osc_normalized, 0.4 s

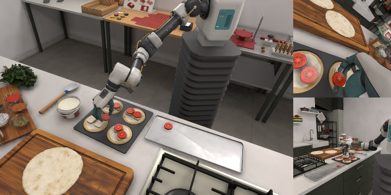R 447 -656 64, -1 0 -100, 59 -80 -1, 36, tips 16 20 125, 24 70 126, 7 70 125, -10 41 61, -21 40 55. Base. Camera 1139 -579 758, -76 12 -64, 11 99 6

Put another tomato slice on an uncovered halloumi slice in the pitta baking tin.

[-0.114, -0.337, -0.069, -0.002, -0.007, 0.341, 0.57, 0.000, 0.000, 0.000, 0.000, 0.000, 0.000, 0.000, 0.000, 0.000, 0.000, 0.000, 0.000, 0.000, 0.000, 0.000, 0.000, 0.000, 0.000]
